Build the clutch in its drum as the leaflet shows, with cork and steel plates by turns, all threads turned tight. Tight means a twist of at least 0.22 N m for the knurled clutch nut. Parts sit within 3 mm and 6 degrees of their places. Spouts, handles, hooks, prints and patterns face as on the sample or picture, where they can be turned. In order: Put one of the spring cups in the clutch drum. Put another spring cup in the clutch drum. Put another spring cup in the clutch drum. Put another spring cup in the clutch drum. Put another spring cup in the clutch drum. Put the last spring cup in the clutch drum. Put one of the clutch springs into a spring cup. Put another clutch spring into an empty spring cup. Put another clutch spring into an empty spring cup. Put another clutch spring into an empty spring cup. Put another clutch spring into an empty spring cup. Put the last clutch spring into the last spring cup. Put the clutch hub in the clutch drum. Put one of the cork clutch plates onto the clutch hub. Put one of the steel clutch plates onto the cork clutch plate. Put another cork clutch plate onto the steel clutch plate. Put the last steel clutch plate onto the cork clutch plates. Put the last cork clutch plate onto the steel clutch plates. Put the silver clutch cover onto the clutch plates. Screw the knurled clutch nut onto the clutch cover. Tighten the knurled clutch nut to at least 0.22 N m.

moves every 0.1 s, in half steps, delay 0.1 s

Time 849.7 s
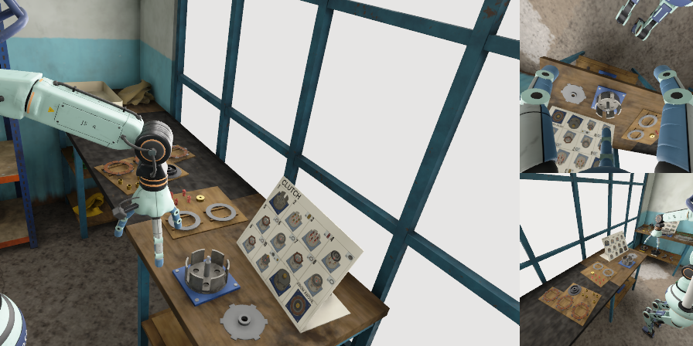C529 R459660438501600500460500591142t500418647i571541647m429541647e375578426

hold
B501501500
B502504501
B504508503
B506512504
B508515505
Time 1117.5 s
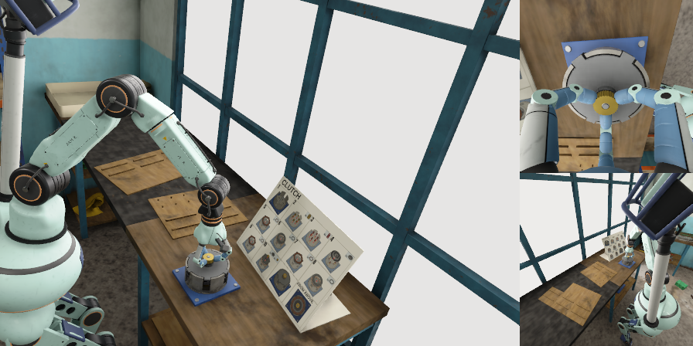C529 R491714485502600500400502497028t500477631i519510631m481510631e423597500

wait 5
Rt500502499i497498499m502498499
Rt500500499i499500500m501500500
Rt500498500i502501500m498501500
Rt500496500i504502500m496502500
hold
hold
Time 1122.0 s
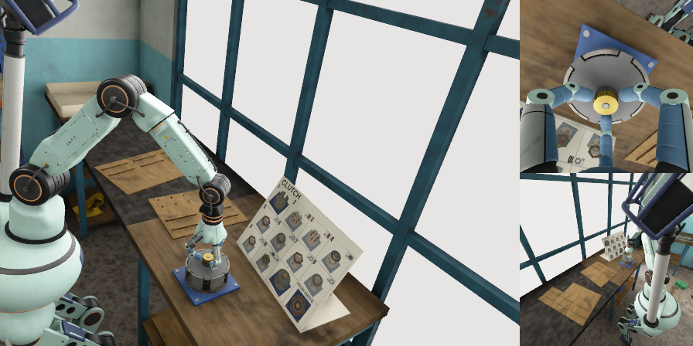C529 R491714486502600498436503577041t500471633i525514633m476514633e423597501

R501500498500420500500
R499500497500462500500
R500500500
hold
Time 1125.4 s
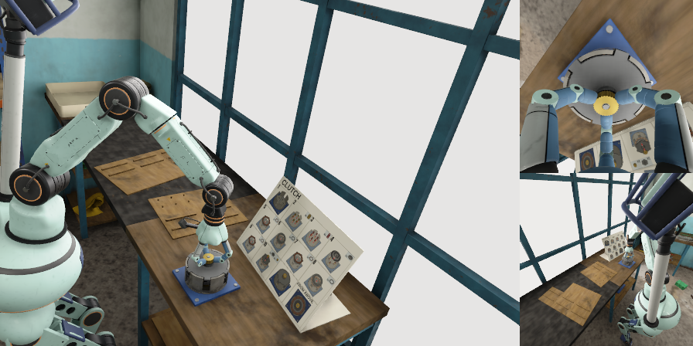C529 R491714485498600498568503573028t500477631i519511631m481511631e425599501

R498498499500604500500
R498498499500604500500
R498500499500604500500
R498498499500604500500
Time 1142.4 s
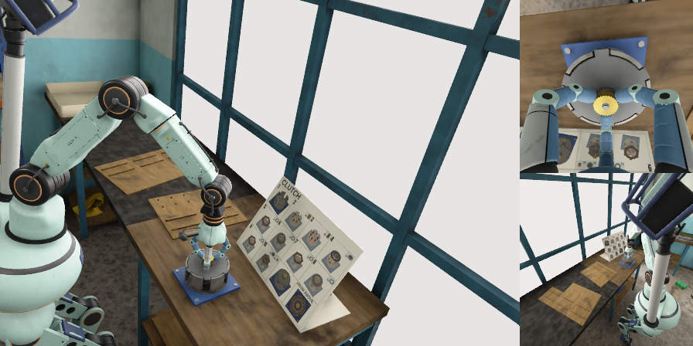C529 R491715485500600497499503600030t500477633i520511633m480512633e424598501

Rt500509494i483491489m517491489
Rt500515490i476486481m524486481
Rt500516489i475486479m525486479
Ri476487480m524486480
Ri476487481m524487481
Rt500515491i477487482m523487482
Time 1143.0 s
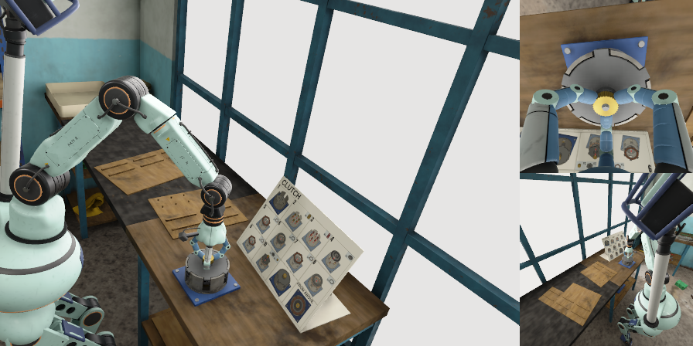C529 R491715486500600497499503600026t500478632i518510632m482511632e424598501

hold
R500498500500512500500t500514491i478488483m522488483
R500498500500534500500i479488484m521488484
R500498500500560500500t500513491
R500498500500584500500t500513492
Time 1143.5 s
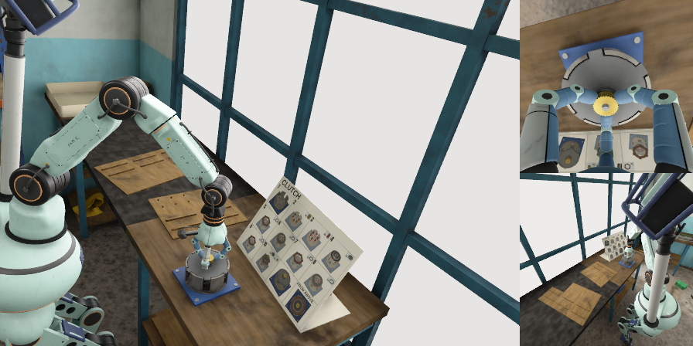C529 R491715486499600497524503597027t500478632i518510632m482511632e425598501

R500498500498598499500
R498498499498600499500
R498498499500600500500i479489485m520488485
R498498499500602500500
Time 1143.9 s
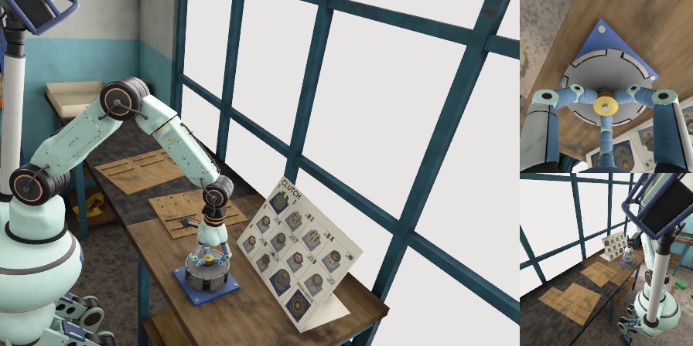C529 R491715486498600498577503563027t500478632i518510632m482511632e425599501

R498498499498602499500t500512492
R498498499498602499500i480490485
R498498499500602500500
R498498499500602500500
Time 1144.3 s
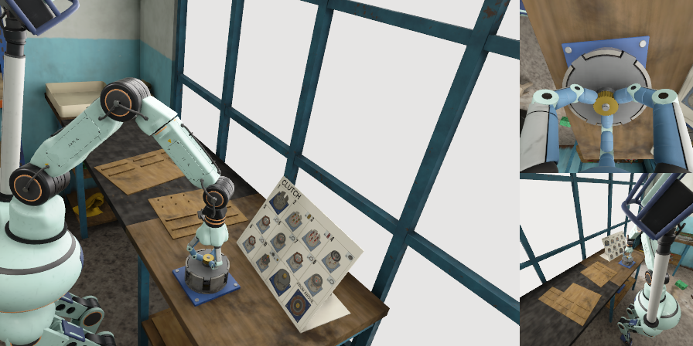C529 R492715485497600500600503492027t500478632i519509632m482511632e426599500

R498498499498602499500
R497498501498602499500i478492485m518487486
R499498502500602500500
R499498502500600500500i477494485m517486486
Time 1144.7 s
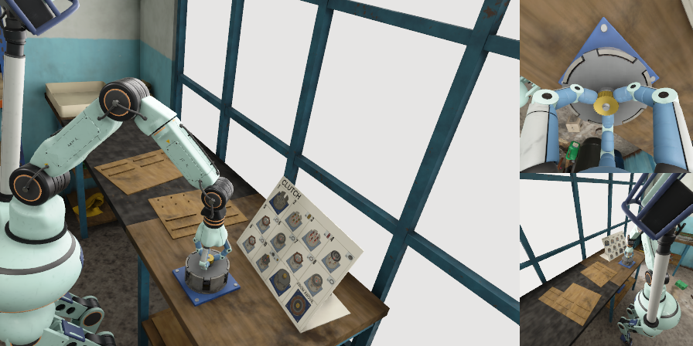C529 R491715485499600502567502426027t500478632i520507632m483512632e425599500

R499498502499602502500
R499498502499602502500i476497485m516483486
R497498501498602499500
R497498501498602499500i475498485m515481485
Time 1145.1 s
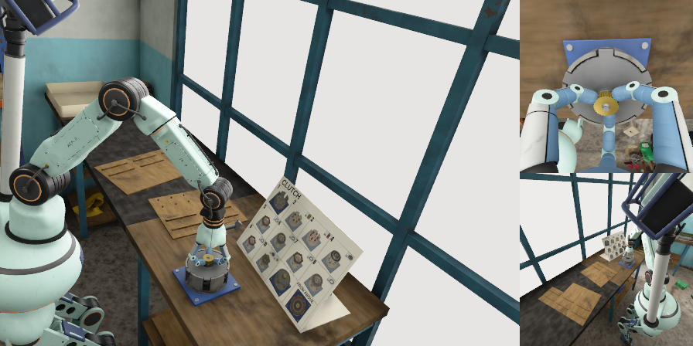C529 R492715485500600503497503400027t500478631i521504632m485515632e425599499

R497498501500592500500
R497498501500570500500i474502486m512478486
R497498501500556500500
R497498501500550500500t500511493i474504486m511477486
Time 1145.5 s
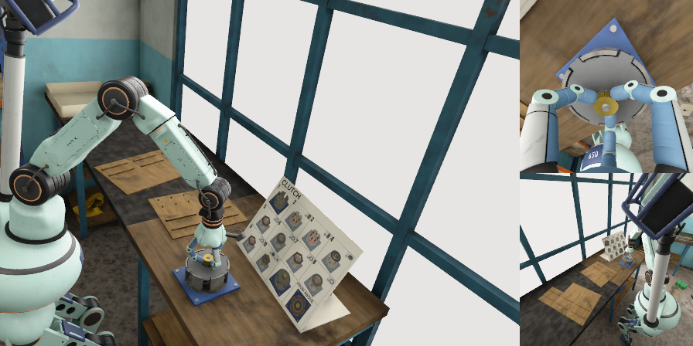C529 R492715485502600502441503419027t500478631i521503632m486516632e424598500

R497498501500550500500
R496498503497548501500i475506486m510476486
R498498504497550501500i475507487
R498498504500550500500m510475487
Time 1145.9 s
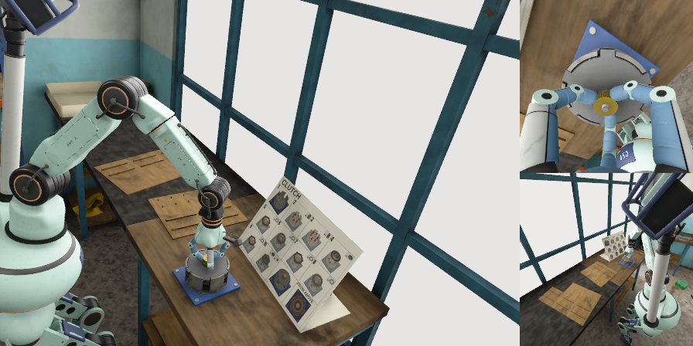C529 R492715485502600501414502448027t500478631i520503632m485516632e424598500

R498498504500550500500t500510494m509474486
R498498504500550500500
R498498504498540499500
R498498504498522499500
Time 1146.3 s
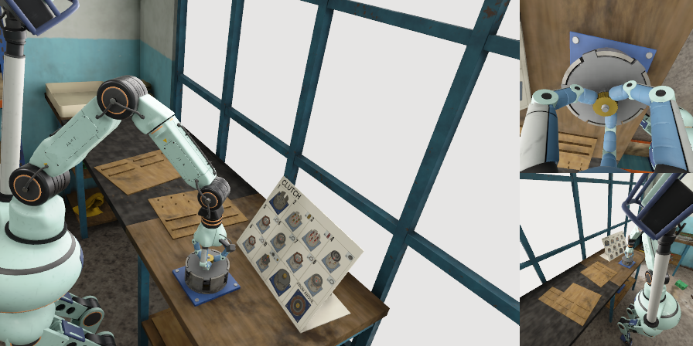C529 R491715485503600501402503478027t500478631i520501632m485516632e424598500

hold
Ri476509488m508475487
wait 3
Rt500507496i484502492m509485492
Rt500502499i496501499m502496499
Rt500498500i501501500m499501500
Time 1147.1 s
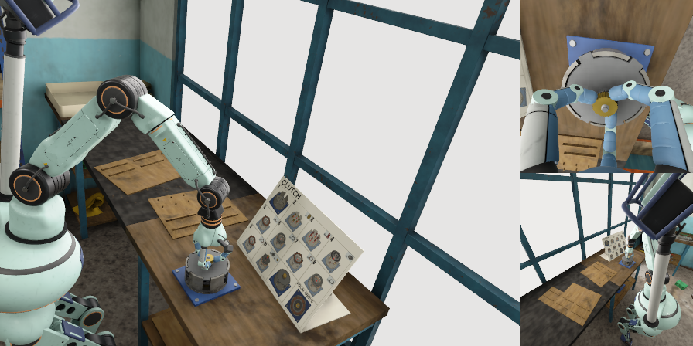C529 R491715485503600501402503480027t500477631i520501632m486517632e424598500

Rt500496500i503502500m496502500
R499498502499502502500t500494500i507506500m492502500
R499498502t500494501i507511501m489500501
Rt500498501i506511500m491497501
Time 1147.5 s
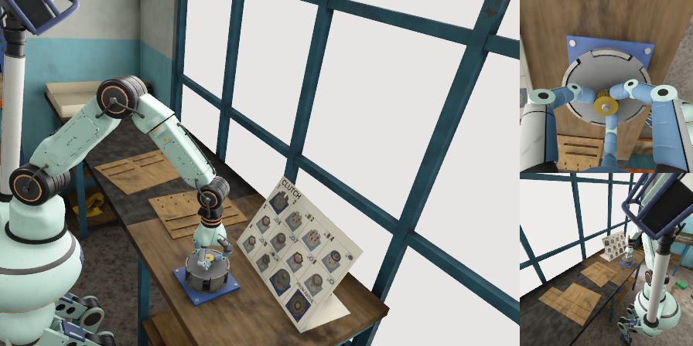C529 R491715485503600501402503482034t500473632i524503632m483518632e424598500

Ri500508501m496497501
Ri498503500
Ri497501500m500499500
Rm500499500
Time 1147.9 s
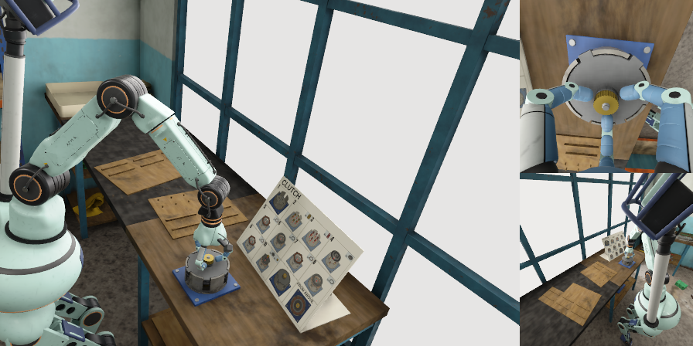C529 R491715486502600500402502482042t500471632i526514633m475515633e424598500

hold
hold
R500484500t500498500i502502500m498501500
R500466500
R500448500t500498500
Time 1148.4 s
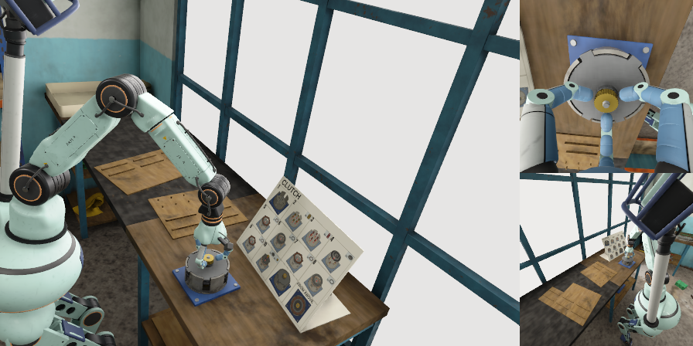C529 R491711485502600500402502482044t500470633i526515633m474515633e422596500

R500438500
R500434500
R500436500
R500450500
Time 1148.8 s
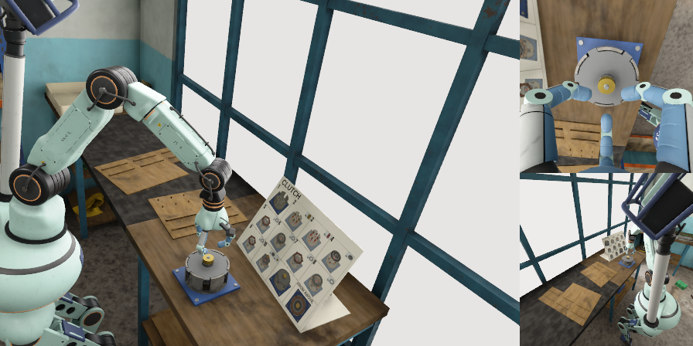C529 R491699485503600500402503482046t500469633i527516633m473516633e417593501

R500464500
R502480501
hold
hold
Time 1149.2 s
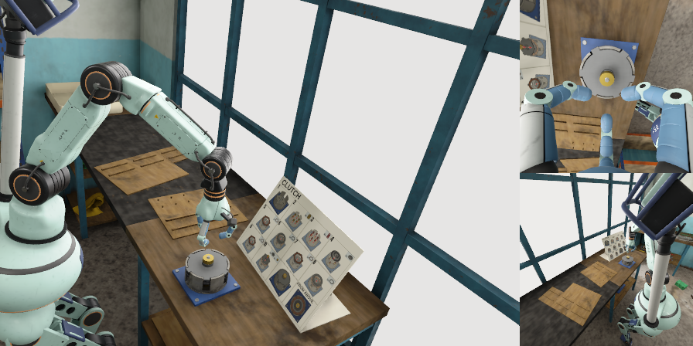C529 R491692486503600500402503482046t500469633i527516633m473516633e414590501

hold
hold
hold
hold
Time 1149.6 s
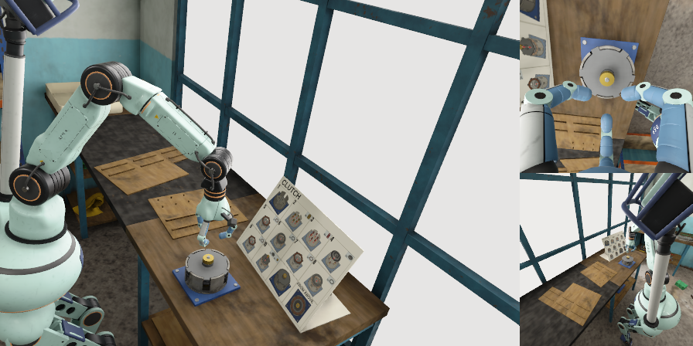C529 R491692486502600500402502482046t500469633i527516633m473516633e414590501

hold
hold
hold
hold
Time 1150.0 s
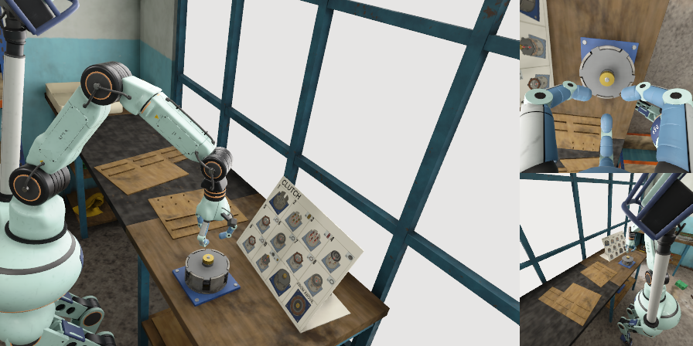C529 R491692486502600500402502482046t500469633i527516633m473516633e414590501

done
